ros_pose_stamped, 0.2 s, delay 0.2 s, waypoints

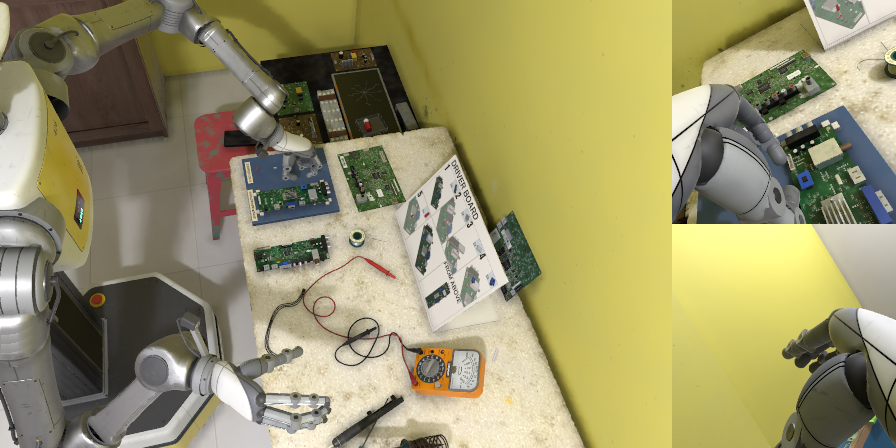R 482 -442 393, 98 9 -18, 15 -92 36, 104, tips 9 -10 133, 25 112 135, 7 113 135, -11 113 131. L 590 201 57, -1 -19 -98, -100 -3 1, 11, tips 16 -31 123, 18 -70 124, 7 -47 80, -11 -43 71. Base. Camera 437 -728 1279, 14 53 -84, 97 -22 3
right_pose: {position: {x: 0.4822, y: -0.4416, z: 0.3926}, orientation: {x: 0.748, y: 0.179, z: 0.632, w: 0.091}}
right_gripper: {position: 0.1037}
right_thumb: {thumb_x: 0.0088, thumb_y: -0.0100, thumb_z: 0.1331}
right_index: {index_x: 0.0249, index_y: 0.1122, index_z: 0.1349}
right_middle: {middle_x: 0.0065, middle_y: 0.1127, middle_z: 0.1353}
right_ring: {ring_x: -0.0114, ring_y: 0.1131, ring_z: 0.1313}
left_pose: {position: {x: 0.5895, y: 0.2015, z: 0.0570}, orientation: {x: 0.716, y: -0.691, z: 0.062, w: 0.070}}
left_gripper: {position: 0.0110}
left_thumb: {thumb_x: 0.0164, thumb_y: -0.0311, thumb_z: 0.1226}
left_index: {index_x: 0.0178, index_y: -0.0699, index_z: 0.1236}
left_middle: {middle_x: 0.0070, middle_y: -0.0468, middle_z: 0.0797}
left_ring: {ring_x: -0.0107, ring_y: -0.0435, ring_z: 0.0713}
base: {forward: 0.0000, left: 0.0000, turn_left: 0.000}

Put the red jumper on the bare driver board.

right_pose: {position: {x: 0.4822, y: -0.4417, z: 0.3929}, orientation: {x: 0.748, y: 0.180, z: 0.633, w: 0.091}}
left_pose: {position: {x: 0.5826, y: 0.2071, z: 0.0570}, orientation: {x: 0.716, y: -0.692, z: 0.064, w: 0.069}}
left_gripper: {position: 0.0063}
left_thumb: {thumb_x: 0.0169, thumb_y: -0.0346, thumb_z: 0.1221}
left_index: {index_x: 0.0183, index_y: -0.0674, index_z: 0.1231}
left_middle: {middle_x: 0.0062, middle_y: -0.0469, middle_z: 0.0790}
left_ring: {ring_x: -0.0107, ring_y: -0.0433, ring_z: 0.0718}
base: {forward: 0.0000, left: -0.0005, turn_left: 0.000}
